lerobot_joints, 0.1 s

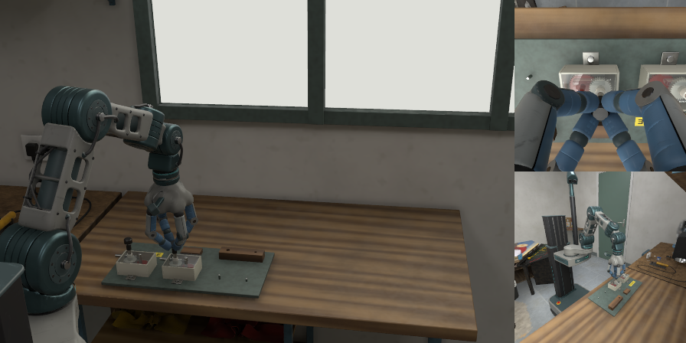R joints -26 42 27 98 0 54 -59, 607 -41 97, 3 -1 -100, 73 68 1, 12, tips 0 -15 154, 15 0 155, 0 16 155, -16 0 155. Torso joints 522. Camera -746 -505 853, 91 17 -38, 17 -98 -3
{"j1.pos": -26.0, "j2.pos": 41.8, "j3.pos": 26.7, "j4.pos": 97.8, "j5.pos": 0.2, "j6.pos": 53.9, "j7.pos": -59.1, "grip.pos": 8, "thumb_x.pos": 0.0, "thumb_y.pos": -15.1, "thumb_z.pos": 154.5, "index_x.pos": 15.5, "index_y.pos": 0.0, "index_z.pos": 155.3, "middle_x.pos": 0.0, "middle_y.pos": 16.3, "middle_z.pos": 155.4, "ring_x.pos": -15.9, "ring_y.pos": 0.0, "ring_z.pos": 155.4, "t1.pos": 521.9}

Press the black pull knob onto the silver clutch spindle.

{"j1.pos": -26.0, "j2.pos": 41.8, "j3.pos": 26.8, "j4.pos": 97.8, "j5.pos": 0.2, "j6.pos": 53.8, "j7.pos": -59.1, "grip.pos": 7, "thumb_x.pos": 0.0, "thumb_y.pos": -17.3, "thumb_z.pos": 154.6, "index_x.pos": 17.6, "index_y.pos": 0.0, "index_z.pos": 155.5, "middle_x.pos": 0.0, "middle_y.pos": 18.4, "middle_z.pos": 155.5, "ring_x.pos": -18.0, "ring_y.pos": 0.0, "ring_z.pos": 155.5, "t1.pos": 522.5}
